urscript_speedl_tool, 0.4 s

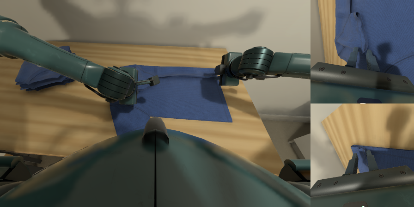R 274 347 407, 5 75 66, -5 66 -75, 25. L -78 347 325, 5 76 65, -6 65 -76, 25. Base. Head 0 54. Camera 380, 0 81 58, 100 0 0

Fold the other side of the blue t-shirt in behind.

speedl(in_tool([0.000, 0.018, -0.065, -0.11, 0.00, -0.01]), a=5) # right
rq_move(186) # right
speedl(in_tool([-0.001, 0.016, -0.065, -0.11, 0.00, 0.00]), a=5) # left
rq_move(191) # left
set_base([0.000, 0.000, 0.000])
set_head([0.00, 0.00])
